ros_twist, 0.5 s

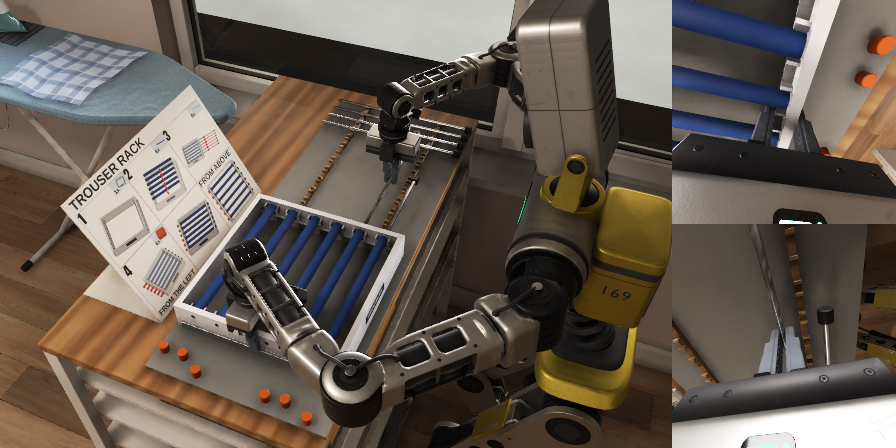R 425 -222 59, 0 0 -100, -100 1 0, 7. L 503 286 48, 0 0 -100, 1 100 0, 24. Base. Camera 67 906 1063, 29 -65 -70, -92 -39 -2

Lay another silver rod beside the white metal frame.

right_twist: {linear: {x: 0.000, y: 0.072, z: 0.000}, angular: {x: 0.00, y: 0.00, z: 0.00}}
right_gripper: {position: 0.000}
left_twist: {linear: {x: 0.000, y: 0.000, z: 0.000}, angular: {x: 0.00, y: 0.00, z: 0.00}}
left_gripper: {position: 0.000}
cmd_vel: {linear: {x: 0.000, y: 0.000}, angular: {z: 0.000}}
